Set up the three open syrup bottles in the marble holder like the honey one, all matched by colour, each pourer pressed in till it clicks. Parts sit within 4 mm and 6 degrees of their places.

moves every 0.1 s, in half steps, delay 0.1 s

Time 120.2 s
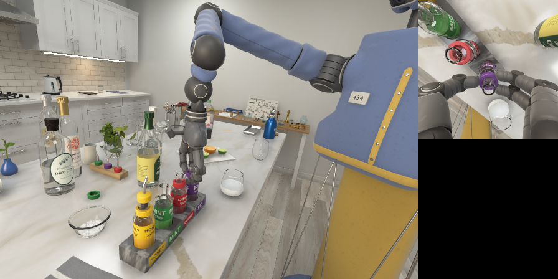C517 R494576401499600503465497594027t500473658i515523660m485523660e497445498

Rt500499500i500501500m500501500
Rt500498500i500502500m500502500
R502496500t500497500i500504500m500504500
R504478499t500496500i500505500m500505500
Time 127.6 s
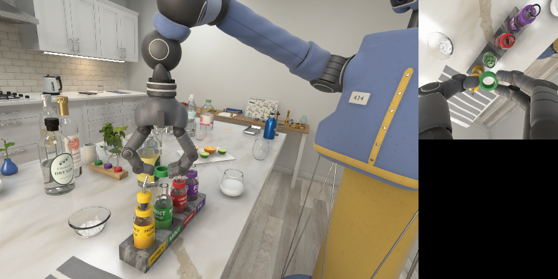C517 R480558362503600501598497518027t500473658i515523660m485523660e500442465

R506516499
R503506497
hold
hold
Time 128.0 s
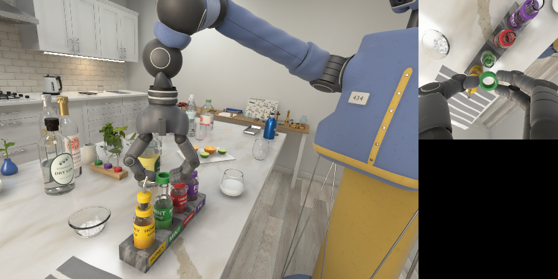C517 R480561362503600501598497518027t500473658i515523660m485523660e499444465

hold
R504498499
hold
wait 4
R501502514
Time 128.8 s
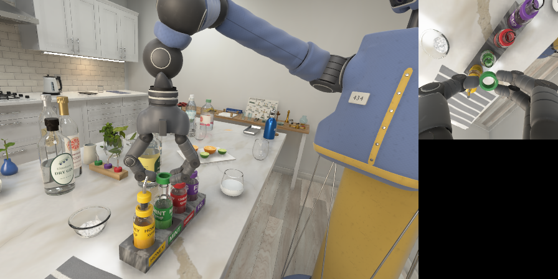C517 R480561362503600501598497518027t500473658i515523660m485523660e499444465

R498510529
R497514531
R497514525
R501516514
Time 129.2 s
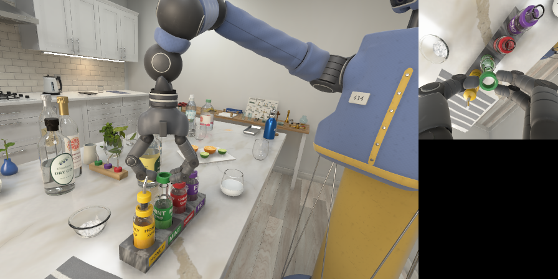C517 R480563367503600500598497518027t500473658i515523660m485523660e498445470

R501516506
R502520502e498508492
R504524499e497512488
R504530499e494524491
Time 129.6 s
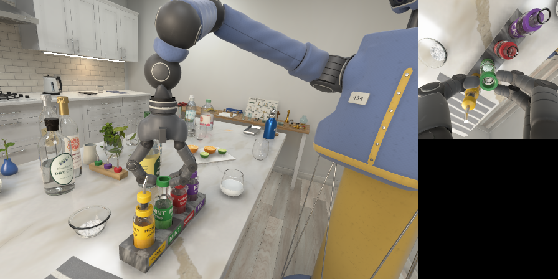C517 R479568369503600501598497518027t500473658i515523660m485523660e497447470

R502534500
R502528500
R504520499
R504510499t500505499i500495497
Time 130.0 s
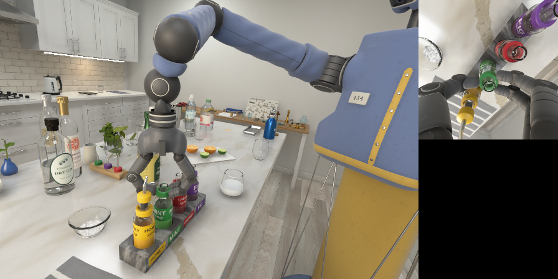C517 R479576369503600501598496518027t500473658i515523660m485523660e496452470

R504500499
hold
hold
hold
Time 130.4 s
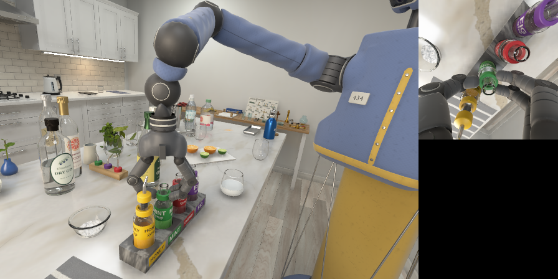C517 R479576369503600501598497518028t500473658i515523659m485523660e496452470

hold
R502500500t500503499i500497499m500497499
Rt500499500i500499500m500499500
Rt500498500i500501500m500501500
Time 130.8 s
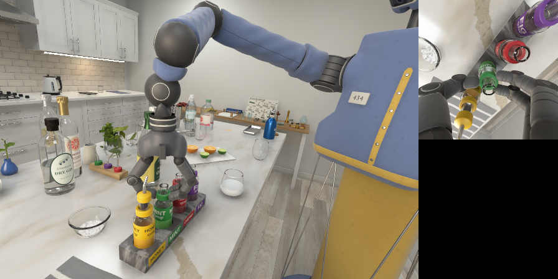C517 R479576369503600500598497518028t500473658i515523659m485523660e496452470

R504494499t500497500i500503500m500503500
R504476499t500497500i500505500m500505500
R502456500t500497500
R497442503500498500500t500499500i500503500m500504500
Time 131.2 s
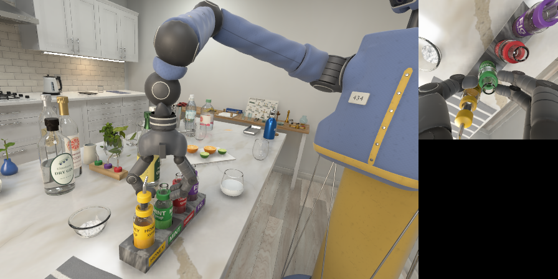C517 R479573369503600500598497518035t500469658i515527660m485526660e497450471

R486438511502494500500i500502500
R460444525502482500500
R437458540500468500500e507470515
R421466550500456500500e508472517
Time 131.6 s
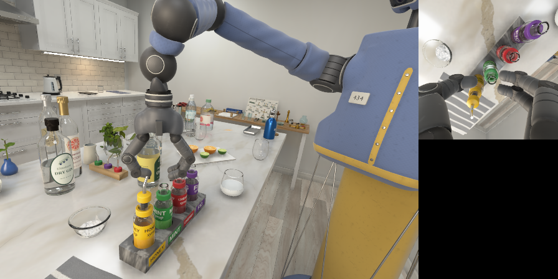C517 R474563372503600501597496525038t500468658i515529660m485529660e498444473

R416472555500450500500e508476507
R414476555500448500500
R414478557500448502500
R417484561502448502500
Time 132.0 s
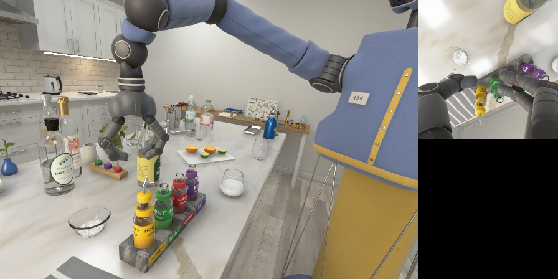C517 R453556385504600502579496562038t500468658i515529660m485529660e500437478

R420490566502448502500t500501501
R423496572500458502500
R427500579500470502500e489524523
R434506584500484502500e485532528
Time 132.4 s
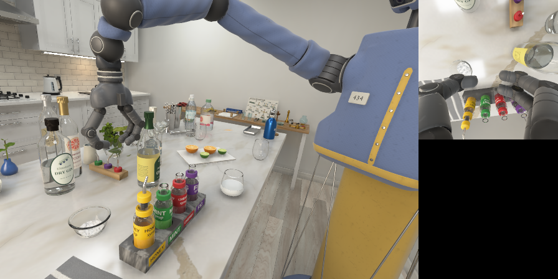C517 R434555401503600503553496585038t500469659i515529660m485529660e500437482

R440512584
R445518587
R451522588
R456526589e483548536
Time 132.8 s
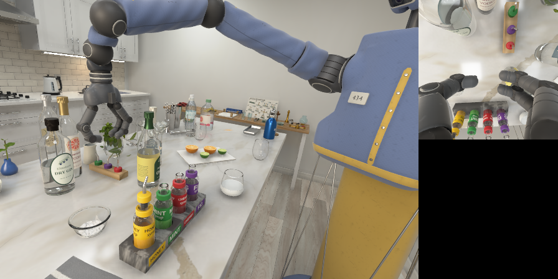C517 R422558417503600503549496587037t500469659i515529660m485529660e499440488

R456532591e483554536
R458544589
R464554579
R472562561e483566516
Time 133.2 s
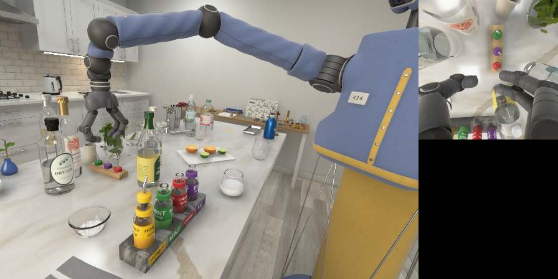C517 R410568440503600503549496587037t500469659i515529660m485529660e496451499

R481568545e482576510
R493556524
R500538508
R504516499
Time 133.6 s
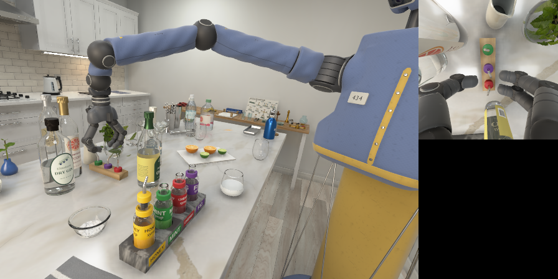C517 R406582448503600503549496587037t500469659i515529660m485529660e493461502

hold
hold
hold
hold
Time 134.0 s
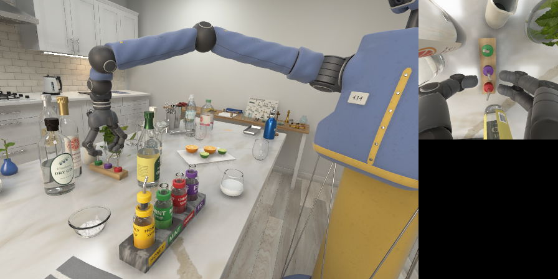C517 R406583448502600503549496587037t500469659i515529660m485529660e493461502

R504512499t500501499m500499500
R504530499t500503498i500498499m500498499
R504542499t500501499i500499500m500499499e491544486
R504542499t500502499i500498499m500498499e490556490
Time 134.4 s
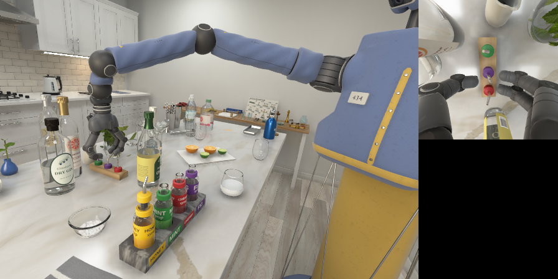C517 R406590448502600503549496587035t500471658i515528659m485528659e493465502

R504540499t500504499i500497499m500496499
R504534499t500505499i500496499m500496499
R506522499t500500501i500499501m500500501
R506514499t500499501i500500501m500500501
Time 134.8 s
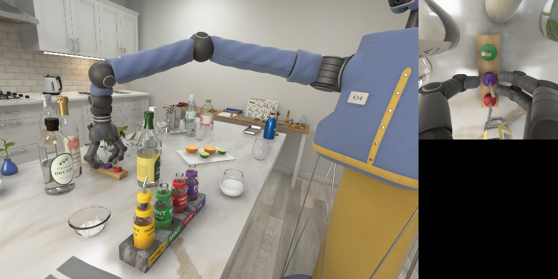C517 R406598448503600503549496587028t500475657i515525659m485525659e492472502

R504508499t500497501i500501501m500501501
R502504500i500501501
Rt500499501
R504498499
hold
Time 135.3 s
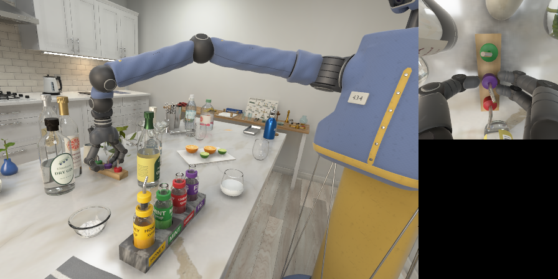C517 R406599448502600503549496587030t500473658i515526660m485526660e492473502

hold
R504500499t500504501i500495500m500496500
R504502499
R504500501i500495500m500495500
R504500501502500500500t500502501i500495501m500496501
Rt500498500i500495500m500495500
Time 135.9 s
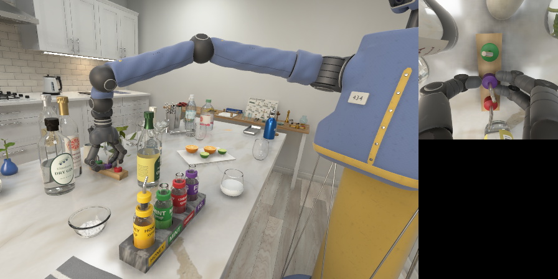C517 R406599448502600503549496587022t500477658i515522660m485522660e491473501

R504500501i500500499m500499500
Rt500508496i500494496m500493496
Rt500518491i500487493m500487493
R502496500t500524486i500481490m500481489
